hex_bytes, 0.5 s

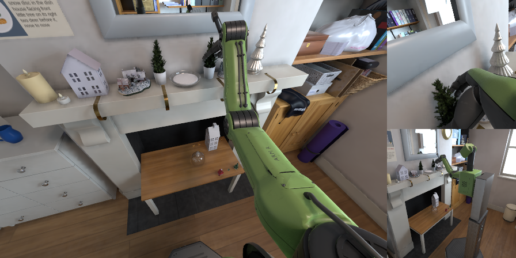R 84 205 699, -54 64 54, 70 0 71, 72, tips 15 2 124, 24 88 126, 6 88 126, -10 41 61. Base. Head -14 45. Camera 1064, 0 70 71, 100 0 0

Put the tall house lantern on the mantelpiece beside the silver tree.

81C8047747DF7FA81733F8008188008008008008008008008017F1823800800800800800
